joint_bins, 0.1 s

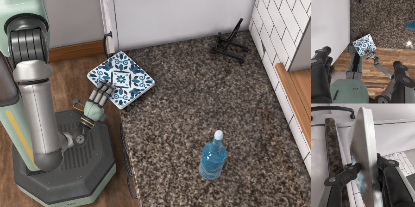R joints -4 47 -85 89 70 48 48, 295 -137 40, 67 67 32, -22 -24 95, 0, tips 0 -11 144, 23 8 147, 0 7 146, -23 6 146. L joints 162 -17 -140 64 -36 91 -83, 478 -87 583, 0 0 -100, 0 -100 0, 126, tips 0 76 145, 23 -74 147, 0 -74 147, -23 -74 147. Torso joints 871. Camera 256 -1163 1598, 11 50 -86, 98 -22 0

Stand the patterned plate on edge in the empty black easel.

127 128 130 128 126 129 128 1 128 128 128 128 128 128 128 128 128 128 128 128 128 128 128 128 128 128 128 255 128 128 128 128 128 128 128 128 128 128 128 128 128
